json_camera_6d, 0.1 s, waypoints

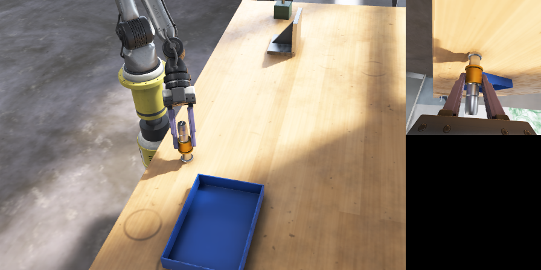R -45 20 1063, 12 99 -10, 99 -12 1, 32. Camera 762, -9 -75 -65
{"arm": {"position": [-0.045, 0.020, 1.063], "rotation": [0.005, 0.095, 0.995, 0.993, -0.121, 0.006], "gripper": 0.032}}

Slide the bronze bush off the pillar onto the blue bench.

{"arm": {"position": [-0.050, -0.017, 1.030], "rotation": [-0.002, 0.098, 0.995, 0.993, -0.119, 0.013], "gripper": 0.024}}
